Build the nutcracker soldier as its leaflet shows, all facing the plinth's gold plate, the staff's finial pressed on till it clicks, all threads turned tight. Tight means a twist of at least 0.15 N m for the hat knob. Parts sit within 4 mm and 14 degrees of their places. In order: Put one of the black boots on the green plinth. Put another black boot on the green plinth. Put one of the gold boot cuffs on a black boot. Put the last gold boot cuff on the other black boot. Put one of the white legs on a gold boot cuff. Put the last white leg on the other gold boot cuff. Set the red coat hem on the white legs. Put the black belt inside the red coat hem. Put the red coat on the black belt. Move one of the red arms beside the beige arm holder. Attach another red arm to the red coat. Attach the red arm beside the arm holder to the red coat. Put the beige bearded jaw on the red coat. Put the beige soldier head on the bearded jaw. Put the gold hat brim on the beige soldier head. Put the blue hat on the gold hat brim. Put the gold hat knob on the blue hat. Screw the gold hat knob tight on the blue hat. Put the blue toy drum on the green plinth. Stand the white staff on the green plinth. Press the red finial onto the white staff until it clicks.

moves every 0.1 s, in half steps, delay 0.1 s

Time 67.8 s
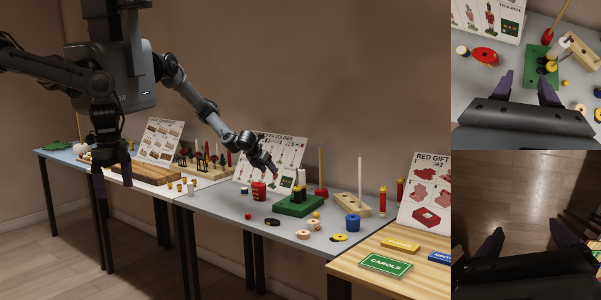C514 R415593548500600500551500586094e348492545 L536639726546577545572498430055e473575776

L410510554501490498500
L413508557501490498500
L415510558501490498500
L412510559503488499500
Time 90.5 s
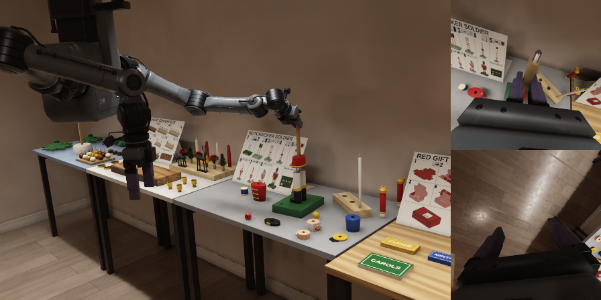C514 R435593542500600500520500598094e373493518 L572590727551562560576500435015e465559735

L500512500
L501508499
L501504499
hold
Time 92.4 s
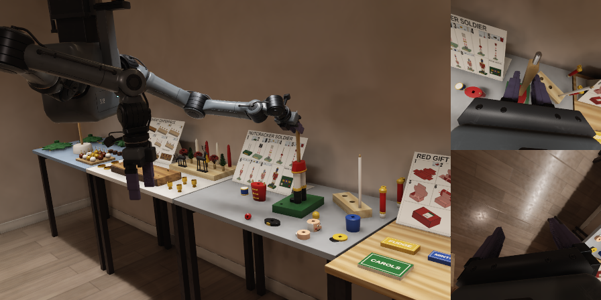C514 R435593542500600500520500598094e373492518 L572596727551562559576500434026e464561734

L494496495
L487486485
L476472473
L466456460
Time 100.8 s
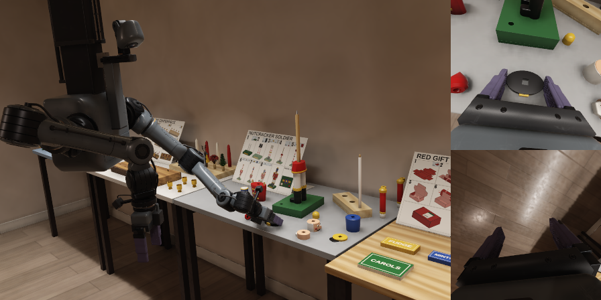C514 R435638542500600500520500598094e373537518 L537682689556561556571500429074e453621725

L501464499500502500500
L505436494507508496500
L508420488512516490500
L511418480516522485500
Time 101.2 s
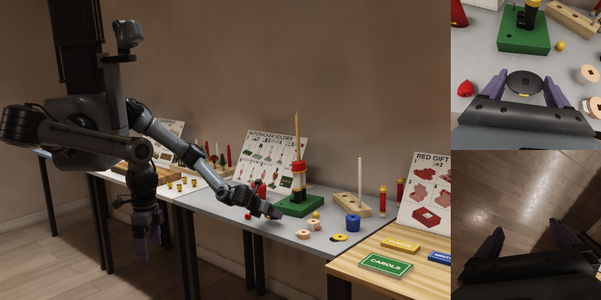C514 R435638542500600500520500598094e373537518 L537674689559559555568500427074e456618728

L513426477518524484500
L516428477516528482500
L520426478514530483500
L523426478511530483500
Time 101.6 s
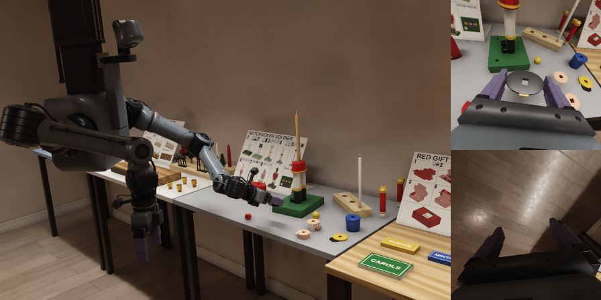C514 R435638542500600500520500598094e373537518 L540657684575544549553503416074e464605734

L527424476509530481500
L530422476509532481500e526434516
L535420478507534484500
L538418480504534484500
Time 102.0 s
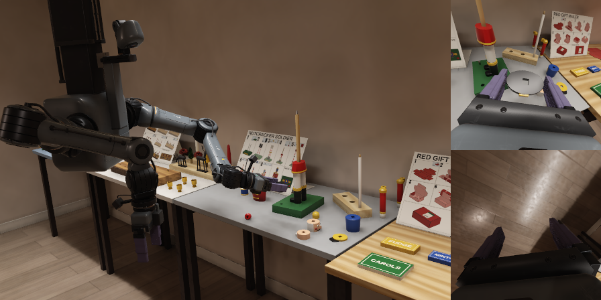C514 R435638542500600500520500598094e373537518 L546638678591528529529504404074e470591739

L540414483502534483500
L543414483501536487500
L546414486498536490500
L549412491497536492500
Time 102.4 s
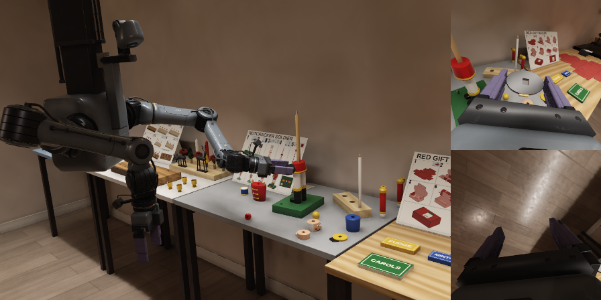C514 R435638542500600500520500598094e373537518 L556619674598518504504504400074e471580748

L552410497498538496500
L553410505499538499500
L553412514497536503500
L552416524499536507500
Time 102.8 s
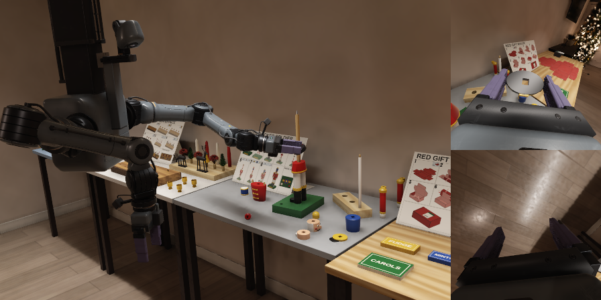C514 R435638542500600500520500598094e373537518 L566602674597514480480503402074e466575760

L549420535502534513500
L546424548503530517500
L539430558508528521500
L531440570511526524500
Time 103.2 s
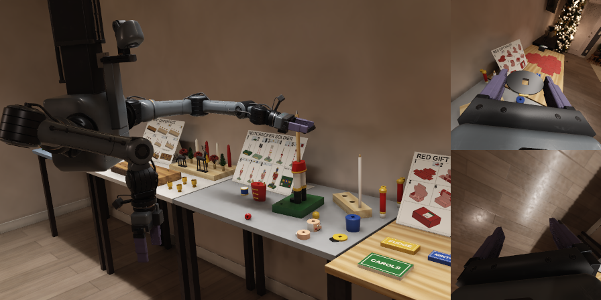C514 R435638542500600500520500598094e373537518 L577582683586524455453501412074e463566768

L523448578515522525500
L513456589516518526500
L503464593519514526500e501430484
L496474589521512525500
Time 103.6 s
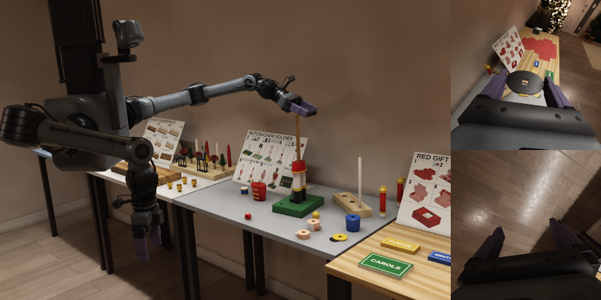C514 R435638542500600500520500598094e373537518 L581571701571545446439500420074e463554768

L493478581518508522500
L492488558513504515500
L494494536509502508500
L496500516
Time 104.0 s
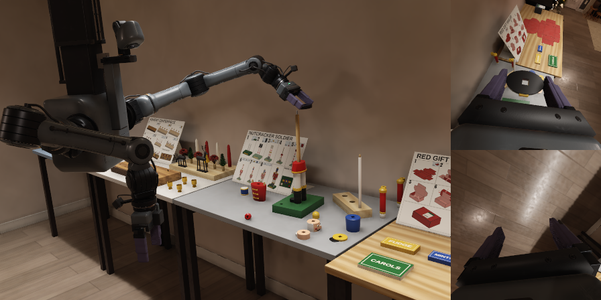C514 R435638542500600500520500598094e373538518 L579567717561560448435500424074e463542763

L499500504501500501500
L500502500501500501500
hold
hold
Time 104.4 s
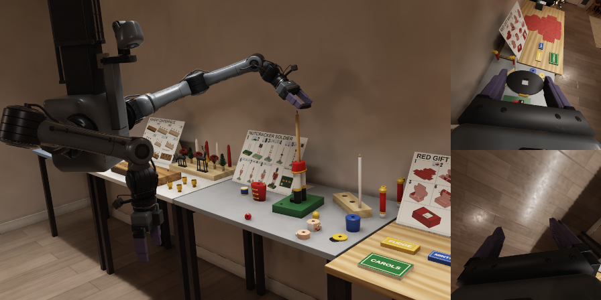C514 R435638542500600500520500598094e373538518 L579567718560562449435500424074e464540762

hold
L501500499
hold
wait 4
L486504512
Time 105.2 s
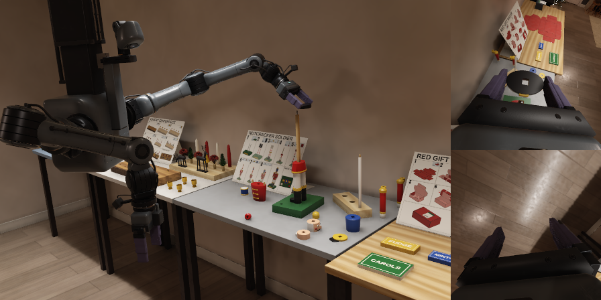C514 R435638542500600500520500598094e373538518 L579567718560562449435500424074e464540761

L473506524
L467508529499502499500
L471512525
L484516515
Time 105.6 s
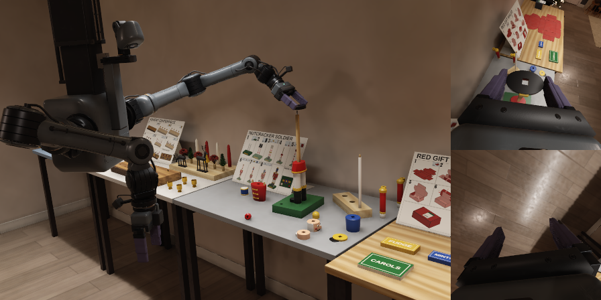C514 R435638542500600500520500598094e373538518 L574568722560561448435500424074e460542769

L494520503
L500522500
L500522500
L500520500
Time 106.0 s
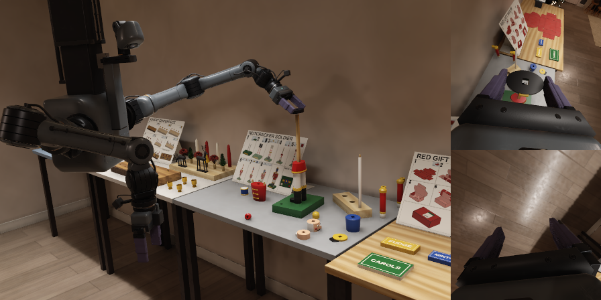C514 R435638542500600500520500598094e373538518 L572573724560561448434500425074e458545773

L500516500
L500510500
hold
hold
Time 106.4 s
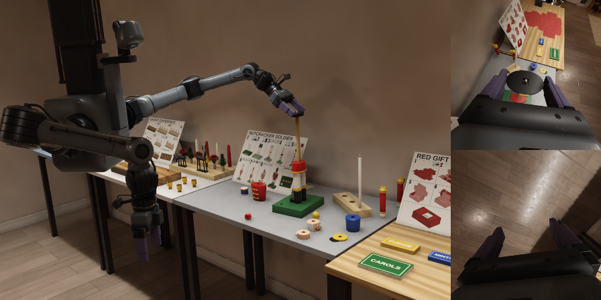C514 R435638542500600500520500598094e373538518 L572576724560561448434500425074e457547773

hold
L501516501
L501536501
L500556500
L500568500
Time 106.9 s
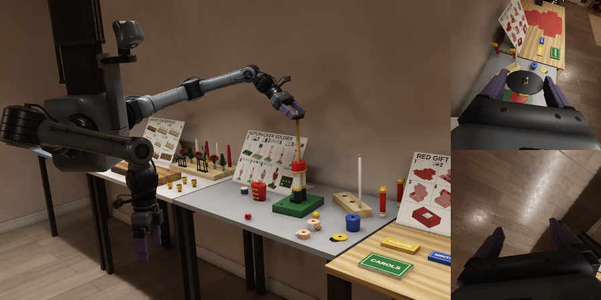C514 R435638542500600500520500598094e373538518 L572580724560561448434500425074e457549774

L499574499
L499574501
L500574500
L500574500
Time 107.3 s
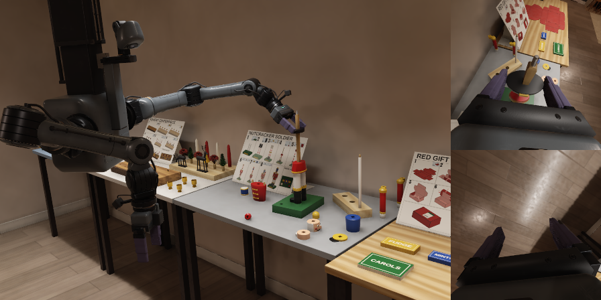C514 R435638542500600500520500598094e373538518 L572593724560561448434500425074e456556776

L500574500
L500574500
L500572500
L500572500
